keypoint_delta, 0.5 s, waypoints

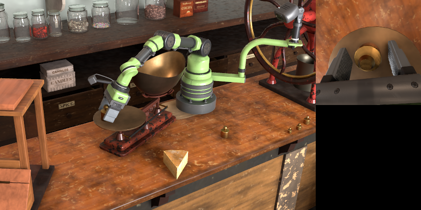R -168 742 1393, -44 89 -14, -32 -1 95, 66. Camera 890, 1 45 89, 100 -2 0

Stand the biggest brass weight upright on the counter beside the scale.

R500500500488500533511501467
